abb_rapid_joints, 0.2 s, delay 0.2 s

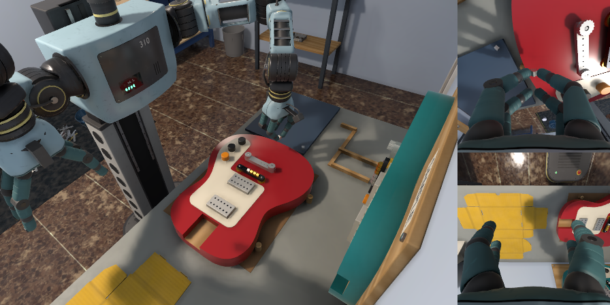R joints 0 108 28 113 -61 107 122, 354 -361 321, 0 0 -100, 0 100 0, 112, tips 19 -66 131, 19 66 131, -19 66 131, -19 -66 131. L joints 97 45 -103 104 -85 85 -53, 456 176 99, -6 3 -100, -35 -94 -1, 8, tips 18 12 130, 19 -12 130, -19 -9 129, -19 9 130. Torso joints 678. Base. Camera 776 -415 684, -47 53 -71, 80 60 -7
T_ROB_R: MoveAbsJ [-0.1,108.2,28.1,113.3,-61.2,106.6,122.2], vmax, fine, tool0;
T_ROB_R: g_MoveTo 111.7;
T_ROB_R: Set_thumb [18.6,-65.9,131.1];
T_ROB_R: Set_index [18.6,65.8,131.2];
T_ROB_R: Set_middle [-18.6,65.7,131.2];
T_ROB_R: Set_ring [-18.6,-65.8,131.2];
T_ROB_L: MoveAbsJ [97.1,44.8,-102.8,103.9,-85.4,84.5,-52.6], vmax, fine, tool0;
T_ROB_L: g_MoveTo 7.5;
T_ROB_L: Set_thumb [18.5,12.0,130.3];
T_ROB_L: Set_index [18.6,-11.8,130.3];
T_ROB_L: Set_middle [-18.6,-9.5,129.5];
T_ROB_L: Set_ring [-18.6,9.0,129.7];
Set_torso [678.0];
Set_base [0.0,0.0,0.0];

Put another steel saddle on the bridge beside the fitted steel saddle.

T_ROB_R: MoveAbsJ [0.0,108.2,28.2,113.2,-61.0,106.7,122.2], vmax, fine, tool0;
T_ROB_R: Set_thumb [18.6,-65.8,131.2];
T_ROB_R: Set_index [18.6,65.7,131.2];
T_ROB_R: Set_ring [-18.6,-65.7,131.2];
T_ROB_L: MoveAbsJ [94.9,24.1,-101.5,98.0,-82.1,81.7,-20.5], vmax, fine, tool0;
T_ROB_L: g_MoveTo 4.0;
T_ROB_L: Set_thumb [18.5,10.8,130.0];
T_ROB_L: Set_index [18.6,-9.1,129.3];
T_ROB_L: Set_middle [-18.6,-9.7,129.9];
T_ROB_L: Set_ring [-18.6,8.9,129.7];
Set_torso [676.8];
Set_base [0.2,0.0,0.0];
